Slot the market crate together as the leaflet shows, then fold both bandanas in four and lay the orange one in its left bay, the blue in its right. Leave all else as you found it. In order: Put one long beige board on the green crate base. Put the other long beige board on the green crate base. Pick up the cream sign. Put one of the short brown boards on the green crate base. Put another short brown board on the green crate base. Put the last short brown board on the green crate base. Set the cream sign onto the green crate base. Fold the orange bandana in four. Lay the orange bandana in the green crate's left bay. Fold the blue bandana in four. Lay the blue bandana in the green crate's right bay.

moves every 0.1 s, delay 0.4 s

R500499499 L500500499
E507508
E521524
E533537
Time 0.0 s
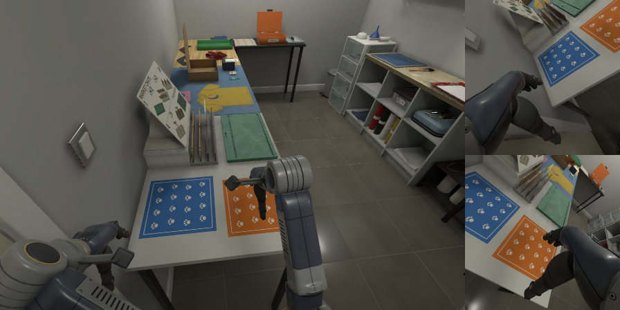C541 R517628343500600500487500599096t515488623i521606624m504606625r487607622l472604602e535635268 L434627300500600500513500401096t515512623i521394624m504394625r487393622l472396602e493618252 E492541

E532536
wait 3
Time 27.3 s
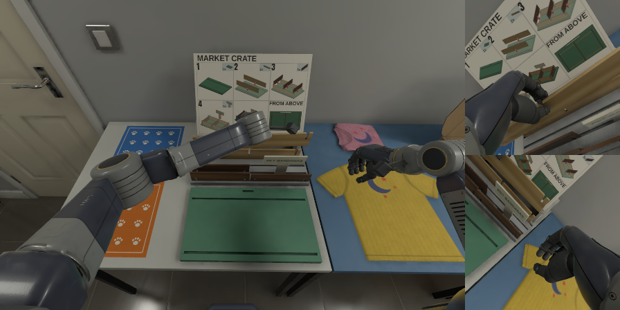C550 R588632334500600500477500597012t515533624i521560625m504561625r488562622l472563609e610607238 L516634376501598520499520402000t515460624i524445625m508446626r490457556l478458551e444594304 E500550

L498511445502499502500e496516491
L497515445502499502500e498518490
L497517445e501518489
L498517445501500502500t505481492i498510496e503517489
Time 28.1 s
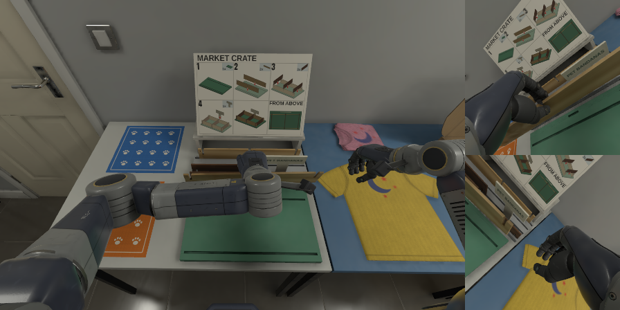C550 R588632334500600500477500597012t515533624i521560625m504561625r488562622l472563609e610607238 L515636334495596526499526403000t515460624i524445625m508446626r490457556l478458551e439603299 E500550

L498519452501500501500e513516486
L498523461e510515486
L498524470500500501500e507513486
L499519480e504509490
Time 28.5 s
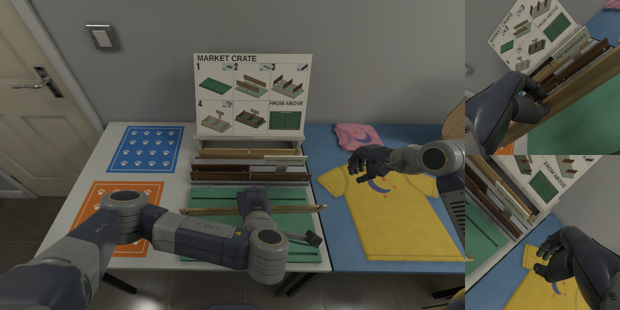C550 R588632334500600500477500597012t515533624i521560625m504561625r488562622l472563609e610607238 L513643311492595529498529404000t516460624i525445625m508446626r490457556l478458551e442611294 E500550

L499512489
L499505495
hold
L499500499
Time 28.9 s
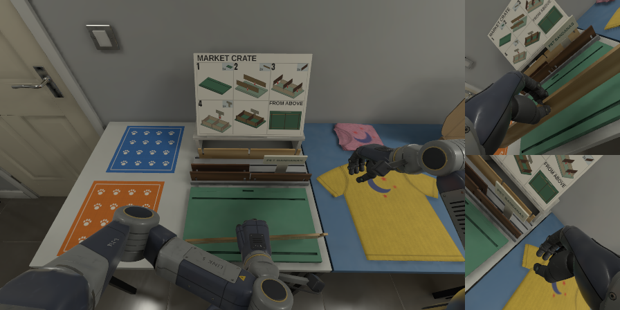C550 R588632334500600500477500597012t515533624i521560625m504561625r488562622l472563609e610607238 L513653296491595530498529404000t516461624i525445625m508446626r490457556l478458551e446617288 E500550

hold
hold
hold
L499502500499501501500
L499504500498503501500
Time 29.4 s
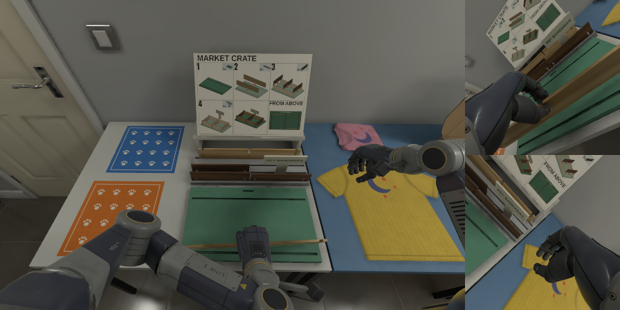C550 R588632334500600500477500597012t515533624i521560625m504561625r488562622l472563609e610607238 L513655294491595529498529404000t516461624i525445625m508446626r490457556l478458551e446618286 E500550

L499506501497504502500
L499507501497504502500
L499507500498503502500
L499506498499502501500
L499505495
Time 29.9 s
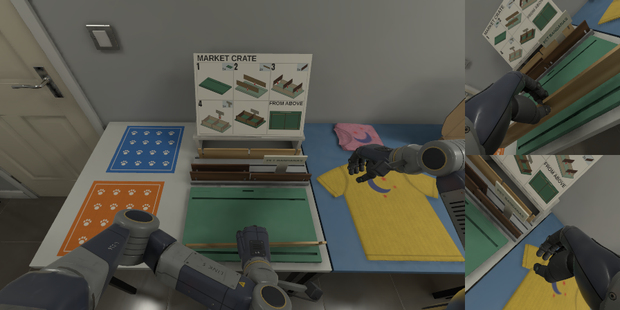C550 R588632334500600500477500597012t515533624i521560625m504561625r488562622l472563609e610607238 L513657294490596527495527404000t516461624i525445625m508446626r490457556l478458551e445618286 E500550

L499503493
L499502492
L499502492
L500502495498500499500
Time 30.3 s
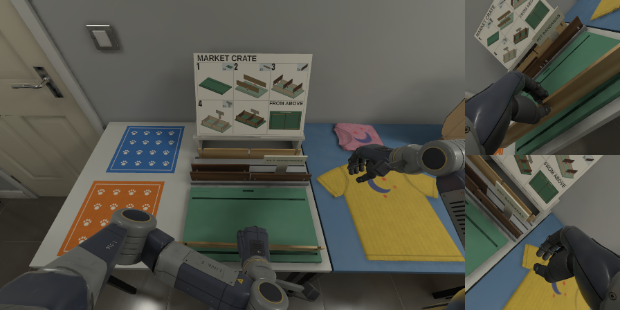C550 R588632334500600500477500597012t515533624i521560625m504561625r488562622l472563609e610607238 L513660295489596525490524403000t516461624i525445625m508446626r490457556l478458551e444618286 E500550

L500503499497500499500
L500504503495499499500
L501504506493499498500
L501503507492500497500e492497503
